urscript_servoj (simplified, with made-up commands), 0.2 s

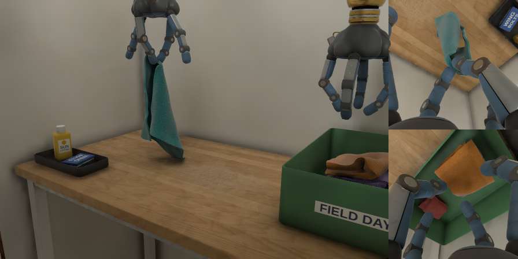R joints 14 17 4 75 -1 -92 76, 643 -410 207, 0 0 -100, -7 -100 0, 40, tips 0 -28 178, 70 0 179, 0 32 179, -72 0 180. L joints -57 9 44 103 -7 -110 -1, 559 89 312, 0 0 -100, -98 21 0, 3, tips 0 11 180, 116 0 177, -4 -12 179, -129 0 171. Torso joints 755. Base. Camera -181 -481 339, 83 50 -25, 52 -86 0
right: servoj([0.2463, 0.2943, 0.0649, 1.3173, -0.0150, -1.6088, 1.3292])
right: rq_move(203)
right: set_thumb([0.000, -0.028, 0.178])
right: set_index([0.070, 0.000, 0.179])
right: set_middle([0.000, 0.032, 0.179])
right: set_ring([-0.072, 0.000, 0.180])
left: servoj([-0.9938, 0.1624, 0.7710, 1.7999, -0.1187, -1.9112, -0.0205])
left: rq_move(251)
left: set_thumb([0.000, 0.011, 0.180])
left: set_index([0.116, 0.000, 0.177])
left: set_middle([-0.004, -0.012, 0.179])
left: set_ring([-0.129, 0.000, 0.171])
set_torso([0.755])
set_base([0.000, 0.000, 0.0000])

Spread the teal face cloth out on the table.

right: rq_move(201)
right: set_thumb([0.000, -0.032, 0.179])
right: set_middle([0.000, 0.029, 0.179])
right: set_ring([-0.070, 0.000, 0.179])
left: rq_move(255)
left: set_thumb([0.000, 0.000, 0.175])
left: set_index([0.115, 0.000, 0.177])
left: set_middle([0.000, 0.000, 0.173])
set_base([0.000, 0.000, 0.0003])
